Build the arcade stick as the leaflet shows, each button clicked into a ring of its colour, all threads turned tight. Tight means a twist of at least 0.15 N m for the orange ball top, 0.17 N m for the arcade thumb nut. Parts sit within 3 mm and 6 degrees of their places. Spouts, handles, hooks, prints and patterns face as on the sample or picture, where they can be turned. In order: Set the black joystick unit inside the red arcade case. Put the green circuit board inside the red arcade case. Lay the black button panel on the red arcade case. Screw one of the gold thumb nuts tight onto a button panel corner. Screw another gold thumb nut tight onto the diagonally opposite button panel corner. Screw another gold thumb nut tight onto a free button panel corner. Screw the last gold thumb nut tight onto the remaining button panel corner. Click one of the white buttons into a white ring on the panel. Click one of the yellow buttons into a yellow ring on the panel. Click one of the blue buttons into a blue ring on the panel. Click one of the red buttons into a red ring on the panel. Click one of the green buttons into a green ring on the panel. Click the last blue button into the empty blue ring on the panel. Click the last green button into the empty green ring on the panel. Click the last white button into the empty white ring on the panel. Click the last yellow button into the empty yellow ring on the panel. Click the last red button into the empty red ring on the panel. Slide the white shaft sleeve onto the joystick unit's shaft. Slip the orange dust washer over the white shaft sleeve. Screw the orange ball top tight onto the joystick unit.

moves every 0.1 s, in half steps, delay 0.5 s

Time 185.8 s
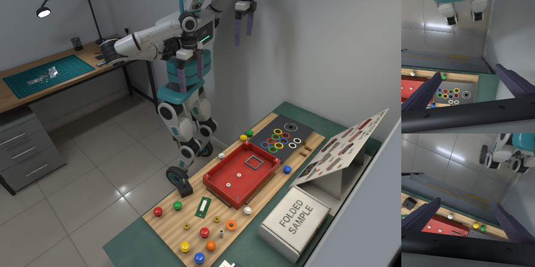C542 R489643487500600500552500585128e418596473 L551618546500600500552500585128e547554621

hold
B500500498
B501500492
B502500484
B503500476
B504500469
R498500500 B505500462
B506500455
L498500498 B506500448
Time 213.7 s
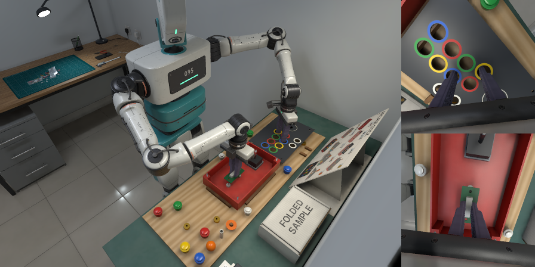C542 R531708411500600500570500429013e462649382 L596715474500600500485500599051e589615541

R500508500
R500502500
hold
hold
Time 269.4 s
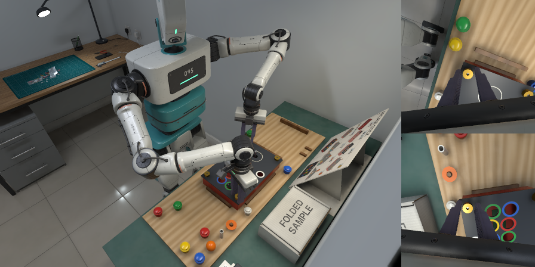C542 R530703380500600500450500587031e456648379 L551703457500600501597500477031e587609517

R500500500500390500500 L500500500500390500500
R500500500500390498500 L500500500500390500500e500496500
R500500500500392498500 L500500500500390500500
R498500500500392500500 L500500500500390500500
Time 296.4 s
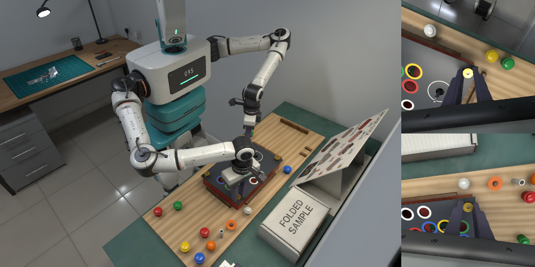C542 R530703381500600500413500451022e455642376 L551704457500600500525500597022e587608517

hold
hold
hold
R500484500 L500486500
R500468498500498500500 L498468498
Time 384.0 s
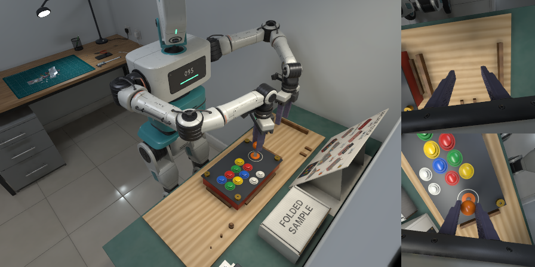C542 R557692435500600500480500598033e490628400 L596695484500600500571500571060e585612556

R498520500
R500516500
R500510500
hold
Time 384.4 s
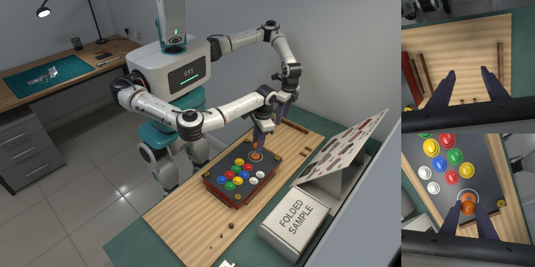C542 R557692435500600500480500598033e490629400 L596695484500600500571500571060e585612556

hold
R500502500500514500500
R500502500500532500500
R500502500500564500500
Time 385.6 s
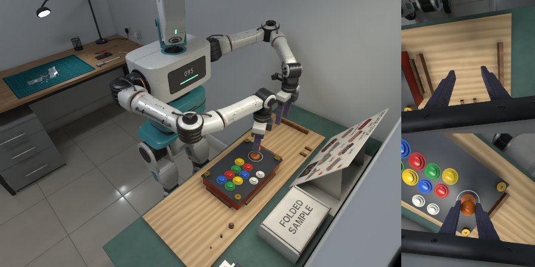C542 R556695435500600500553500584033e490632400 L596695484500600500571500571060e585612556

R500502500500610500500
R500502500500610500500e500516504
R500502500500610500500
R500502500500610500500
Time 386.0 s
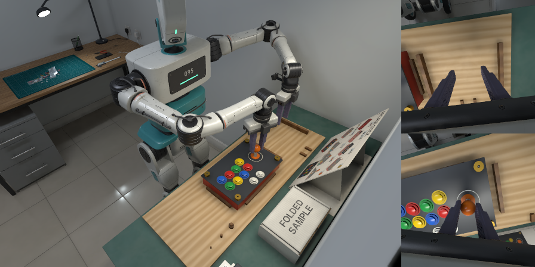C542 R556695435500600500600500507033e489633401 L596695484500600500571500571060e585612556

R500502500500608500500
R500502500500608500500
R500502500500610500500
R500502500500610500500e502518508
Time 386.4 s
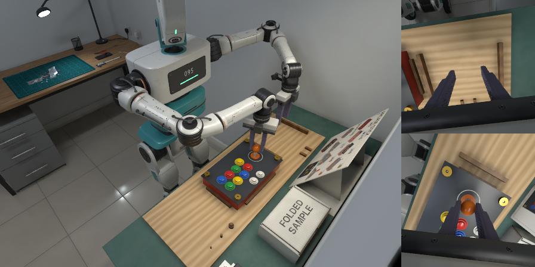C542 R556695435500600500579500438033e489636401 L596695484500600500571500571060e585612556

R500502500500610500500
R500502500500610500500
R500502500500610500500e500500500
R500502500500610500500
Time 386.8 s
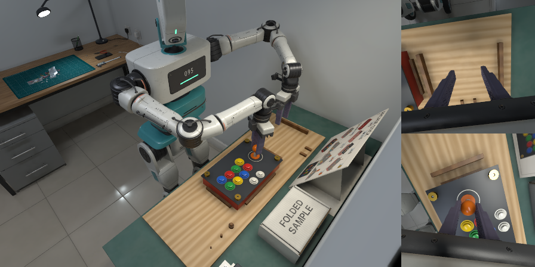C542 R556695435500600500508500400033e489638402 L596695484500600500571500571060e585612556

R500502500500608500500
R500502500500608500500e500500500
R500502500500610500500e500492496
R500502500500610500500
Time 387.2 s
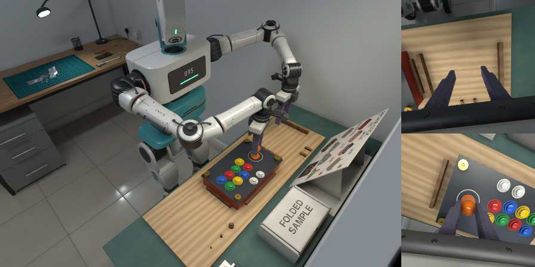C542 R556695435500600500431500427033e489640403 L596695484500600500571500571060e585612556

R500502500500604500510
R500500500500578500509
R500500500500544500500
R500500500500506500500
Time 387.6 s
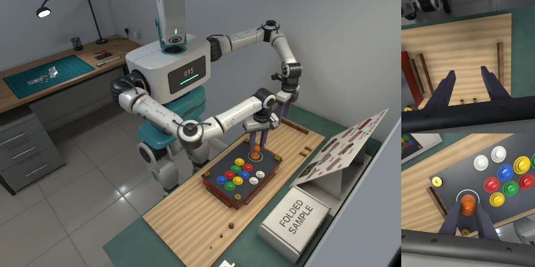C542 R556696435500600500400500501033e489640403 L596695484500600500571500571060e585612556

R500500500500474500500
R500500500500438500500
R500500500500406500500
R500500500500392500500
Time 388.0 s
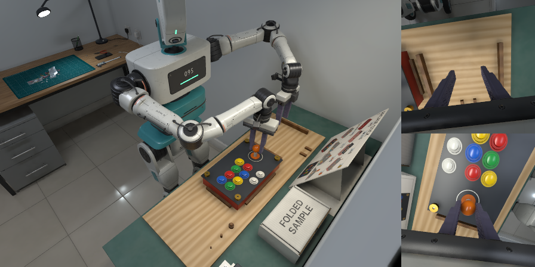C542 R556696435500600500424500565033e489642403 L596695484500600500571500571060e585612556

R500500500500390500500
R500500500500390500500
R500500500500392500500
R500500500500392500500
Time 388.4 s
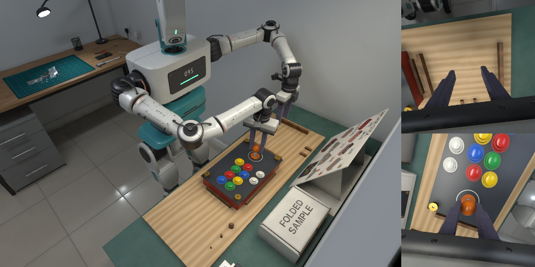C542 R556696435500600500407500537033e489640403 L596695484500600500571500571060e585612556

R500500500500390500500
R500500500502390500500
R500500500502390500500
R500500500500390500500e500498500
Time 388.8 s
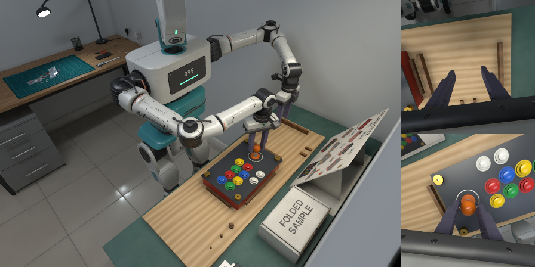C542 R556696435500600499410500456042e490637402 L596695484500600500571500571060e585612556

R500500500500390500500
R500500500500392500500
R500500498500392500500
R500500500500390500500
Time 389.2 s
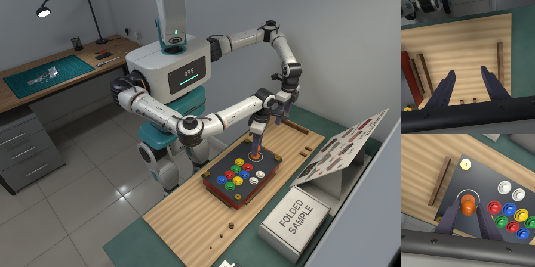C542 R556696435500600500472500404042e489634401 L596695484500600500571500571060e585612556

R500500500500390500500
R500500500500390500500
R500500500500392500500
R500500500500392500500
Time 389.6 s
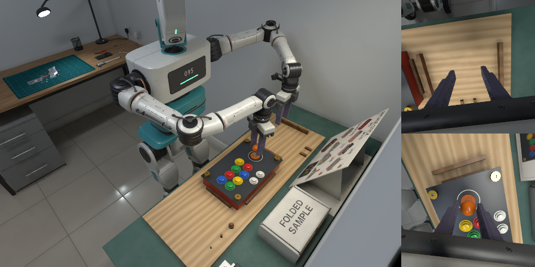C542 R556696435500600500552500415042e490633401 L596695484500600500571500571060e585612556

R500500500500390500500
R500500500500390502500
R500500500500390502500
R500500500500390500500
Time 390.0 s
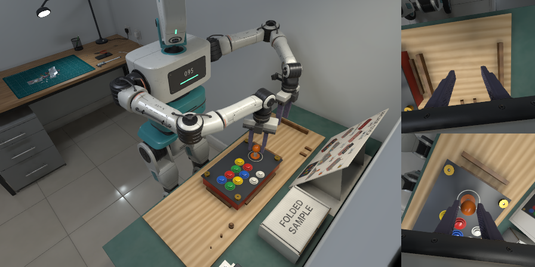C542 R556696435500600500598500482042e489631400 L596695484500600500571500571060e585612556

R500500500502392500500
R500500500502392500500
R500500500500396500487
R500500500498422500500
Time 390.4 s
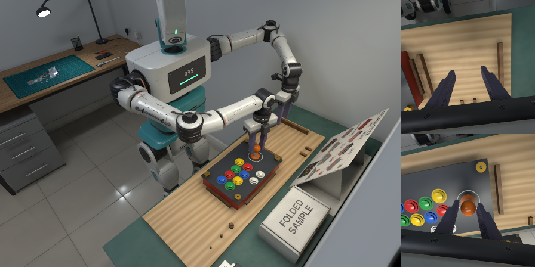C542 R556696435500600500580500560042e490629400 L596695484500600500571500571060e585612556

R500500500500454500500
R500500500500480500500
hold
R500500500500500500495
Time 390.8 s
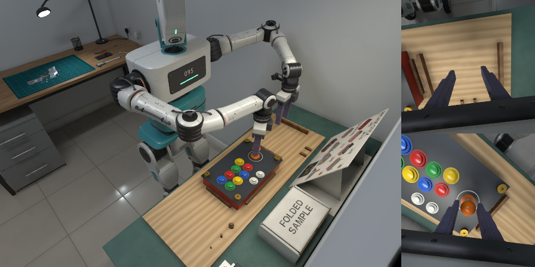C542 R556696435500600501510499599042e490628400 L596695484500600500571500571060e585612556

hold
hold
hold
R500500500500514500500
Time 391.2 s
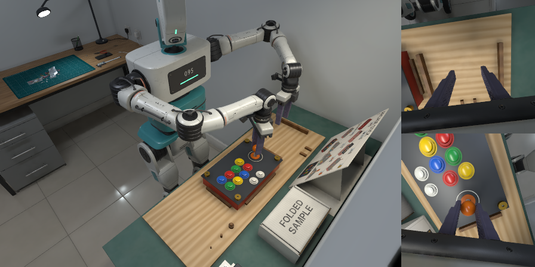C542 R556696435500600500479500598033e490628400 L596695484500600500571500571060e585612556

R500500500500532500500e502508502
R500500500500564500500
R500500500500594500500
R500500500500606500500
R500500500500608500500
R500500500500610500500
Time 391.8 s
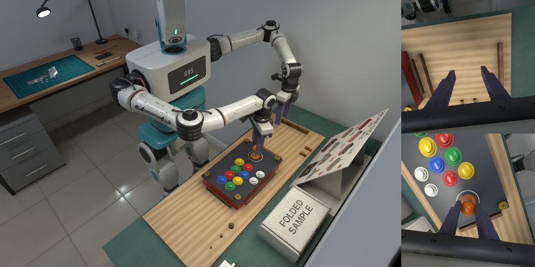C542 R556696435500600500487500599033e490628400 L596695484500600500571500571060e585612556

R500500500500610500500
R500500500500610500500
R500500500500610500500e500512502
R498500500500610500500
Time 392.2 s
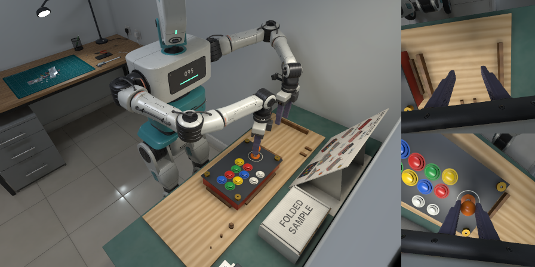C542 R556696435500600500554500584033e490629400 L596695484500600500571500571060e585612556

R498498500500610500500
R500500500500608502500
R500500500500608502500
R500498500500610500500
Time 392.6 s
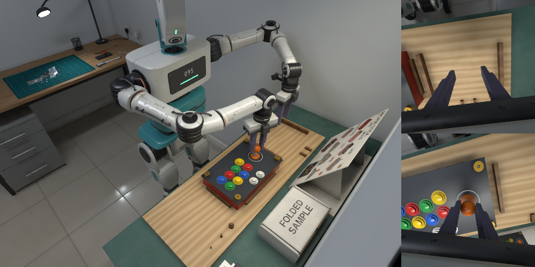C542 R556696435500600500599500517033e490631400 L596695484500600500571500571060e585612556

R498498500500610500500
R500498500500610500500
R500500500500610500500e502514504
R500500500500610500500
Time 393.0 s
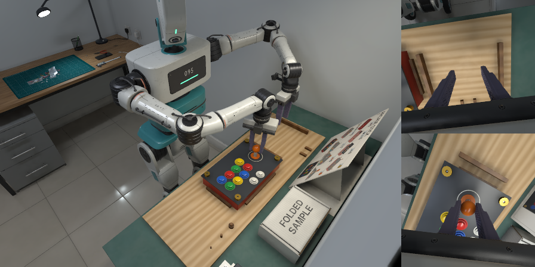C542 R556696435500600500572500431033e490632401 L596695484500600500571500571060e585612556

R500498500500610500500
R500498500500608500500
R500500500498608500500
R500500500498610500500
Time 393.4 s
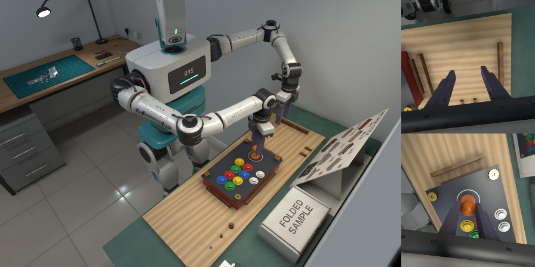C542 R556696435500600500508500400033e489634401 L596695484500600500571500571060e585612556

R500498500500610500500
R500498500500610500500
R500498500500610500500e500520508
R500500502500610500500
